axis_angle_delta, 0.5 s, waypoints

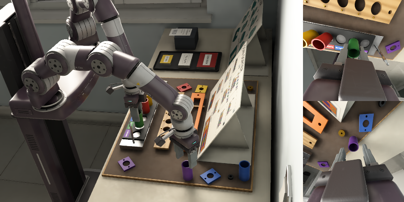R 577 -282 103, 0 0 -100, 80 -60 0, 54. L 344 -65 98, 0 0 -100, 0 -100 0, 35. Base. Camera 804 -1191 1071, -26 75 -60, 96 24 -12

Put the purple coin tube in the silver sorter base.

right position: -0.1 0.1 -3.7
left position: -0.1 0.1 -1.3; gripper: 2.9
base: 0.0 0.0 0.0
